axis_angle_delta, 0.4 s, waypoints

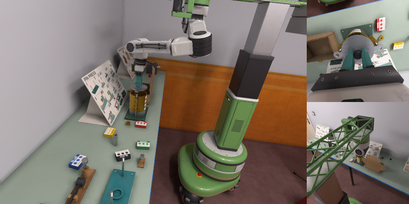R 602 198 203, -1 0 -100, 1 100 0, 25. Base. Camera 468 1190 586, 3 -90 -44, -99 -9 10

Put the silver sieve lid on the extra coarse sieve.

position: -0.1 -0.1 -0.1; rotation: -0.70 -0.22 -0.68 0.3; gripper: 0.1
base: 0.0 0.0 0.0
